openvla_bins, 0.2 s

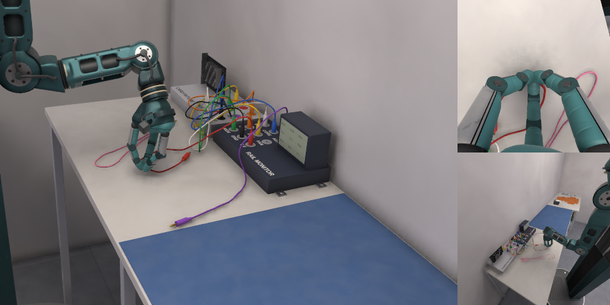R -195 26 1365, -25 90 35, -76 -40 50, 0, tips 0 -8 154, 5 3 153, -8 4 155. Base. Camera 677, 6 -89 -45

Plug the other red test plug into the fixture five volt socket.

128 128 128 128 128 128 8 128 128 128 128 128 128 128 128 128 128 128 128
